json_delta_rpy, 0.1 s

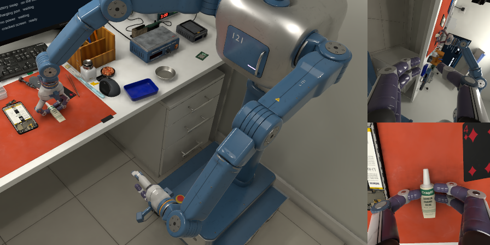R 580 -517 763, 1 -10 -99, -100 1 -1, 21, tips 0 -21 129, 12 16 130, -12 18 130. L 592 -5 865, -15 -94 -31, 22 -34 91, 32, tips 0 25 145, 12 -25 147, -12 -24 147. Camera 1042 473 1804, -56 -43 -71, -69 71 12

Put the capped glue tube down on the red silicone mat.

{"right": {"thumb": {"thumb_x": 0.0, "thumb_y": -2.1, "thumb_z": 0.0}, "index": {"index_x": 0.0, "index_y": 2.0, "index_z": 0.0}, "middle": {"middle_x": 0.0, "middle_y": 2.0, "middle_z": 0.0}}}
